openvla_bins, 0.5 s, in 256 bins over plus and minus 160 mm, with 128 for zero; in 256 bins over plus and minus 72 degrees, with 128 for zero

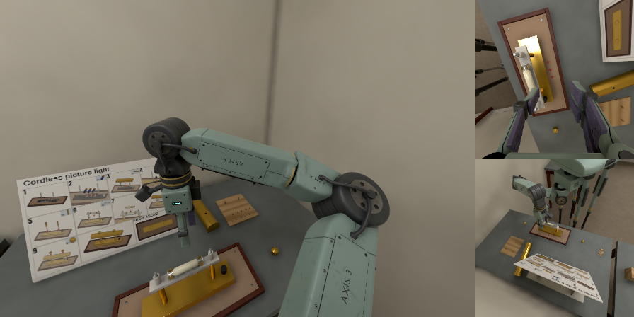R -132 183 407, 0 91 41, -22 -40 89, 54. Base. Camera 518, 0 -91 -41

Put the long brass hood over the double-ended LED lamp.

113 109 233 128 181 152 144 128 128 128
